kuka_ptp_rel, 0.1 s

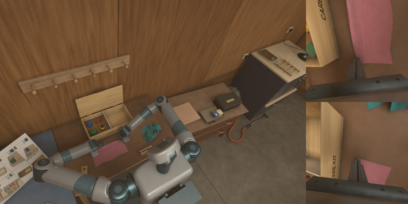R joints 86 14 -118 109 -121 68 16, 549 -7 21, 27 0 -96, -96 0 -27, 2. L joints 84 47 -117 119 53 -63 -5, 550 243 20, 27 -1 -96, -96 0 -27, 2. Torso joints 750. Base. Camera -151 355 1537, 47 -42 -77, -51 -85 14

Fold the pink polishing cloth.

R: PTP_REL {A1 -0.04, A2 0.03, A3 0.05, A4 -0.03, A5 0.08, A6 -0.14, A7 -0.13}
R: GRIP(26.5)
L: PTP_REL {A1 0.14, A2 -0.18, A3 -0.06, A4 -0.04, A5 0.30, A6 -0.31, A7 -0.08}
L: GRIP(26.4)
